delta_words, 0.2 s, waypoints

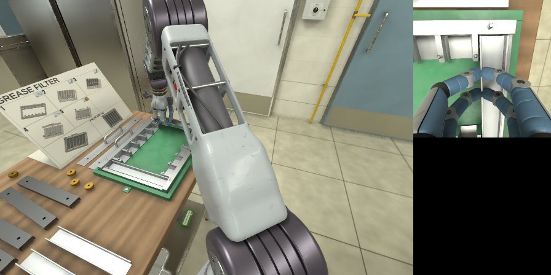R -195 486 738, 0 100 6, 35 -5 94, 0, tips 19 -6 145, 18 5 145, -18 5 145, -18 -7 145. Base. Camera 535, 0 62 79, 100 0 0

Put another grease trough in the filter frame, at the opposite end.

R down 10 away 1 tipright 1t500531478i500458464m500457465r500543465 B500500500
